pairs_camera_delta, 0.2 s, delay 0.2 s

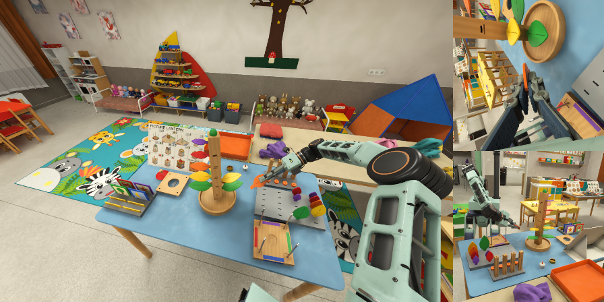R 179 136 733, -81 53 26, 47 31 83, 3. Base. Camera 794, 0 -77 -64

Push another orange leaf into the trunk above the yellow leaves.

position x=-48 y=-37 z=+5 rotation rx=-10.2 ry=-0.1 rz=+15.4 grip=-3 | base forward=+0 left=+0 turn_left=+0.0
